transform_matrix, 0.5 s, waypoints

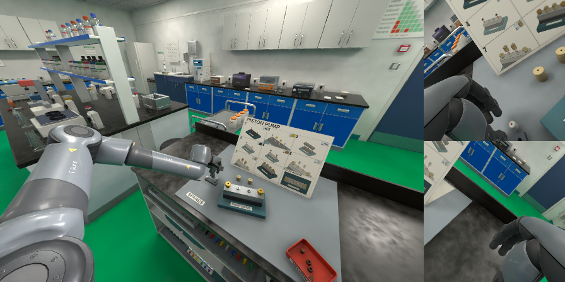R 488 -414 222, 0 1 -100, 97 -22 0, 56, tips 17 11 124, 27 83 125, 6 83 124, -16 83 121. L 627 236 65, 4 1 -100, -100 3 -4, 21, tips 16 -28 124, 25 -66 124, 6 -65 125, -13 -40 67. Base. Camera 132 36 582, 78 34 -52, 40 -92 0
right matrix: 0.222 0.975 -0.001 0.488 0.975 -0.222 0.010 -0.414 0.009 -0.003 -1.000 0.222; gripper: 0.056; thumb: 0.017 0.011 0.124; index: 0.027 0.083 0.125; middle: 0.006 0.083 0.124; ring: -0.016 0.083 0.121
left matrix: -0.025 -0.999 0.036 0.627 -1.000 0.026 0.014 0.236 -0.015 -0.036 -0.999 0.065; gripper: 0.021; thumb: 0.016 -0.028 0.124; index: 0.025 -0.066 0.124; middle: 0.006 -0.065 0.125; ring: -0.013 -0.040 0.067
base: 0.000 0.000 0.000

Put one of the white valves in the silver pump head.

right matrix: 0.222 0.975 -0.002 0.489 0.975 -0.222 0.010 -0.415 0.009 -0.004 -1.000 0.221; index: 0.027 0.082 0.125; ring: -0.015 0.084 0.121
left matrix: -0.594 -0.794 -0.128 0.632 -0.805 0.585 0.101 0.227 -0.005 0.164 -0.987 0.067; thumb: 0.017 -0.028 0.124; index: 0.025 -0.065 0.125
